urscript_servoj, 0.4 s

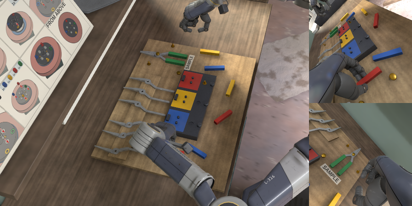R joints 65 71 -73 94 66 -71 7, 541 -303 101, 0 0 -100, 96 27 0, 9, tips 17 29 107, 18 64 108, 7 43 74, -10 40 66, -21 39 60. L joints 47 79 -93 77 114 -68 -68, 503 159 27, 0 0 -100, 0 100 0, 11, tips 15 -32 125, 24 -59 125, 7 -57 125, -10 -43 56, -22 -42 51. Torso joints 496. Base. Camera 267 815 1094, 24 -59 -77, -95 -32 -5
servoj([1.1428, 1.2352, -1.2669, 1.6452, 1.1562, -1.2441, 0.1291]) # right
rq_move(230) # right
set_thumb([0.017, 0.029, 0.107]) # right
set_index([0.018, 0.064, 0.108]) # right
set_middle([0.007, 0.043, 0.074]) # right
set_ring([-0.010, 0.040, 0.066]) # right
set_little([-0.021, 0.039, 0.060]) # right
servoj([0.8241, 1.3788, -1.6219, 1.3380, 1.9869, -1.1813, -1.1895]) # left
rq_move(225) # left
set_thumb([0.015, -0.032, 0.125]) # left
set_index([0.024, -0.059, 0.125]) # left
set_middle([0.007, -0.057, 0.125]) # left
set_ring([-0.010, -0.043, 0.056]) # left
set_little([-0.022, -0.042, 0.051]) # left
set_torso([0.496])
set_base([0.000, 0.000, 0.0000])

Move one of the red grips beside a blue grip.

rq_move(231) # right
set_thumb([0.017, 0.029, 0.106]) # right
set_index([0.017, 0.064, 0.108]) # right
set_middle([0.007, 0.044, 0.075]) # right
set_little([-0.021, 0.040, 0.059]) # right
rq_move(195) # left
set_thumb([0.015, -0.027, 0.125]) # left
set_index([0.024, -0.066, 0.125]) # left
set_middle([0.007, -0.066, 0.125]) # left
set_ring([-0.010, -0.042, 0.058]) # left
set_little([-0.021, -0.040, 0.055]) # left
set_base([0.000, 0.000, -0.0001])
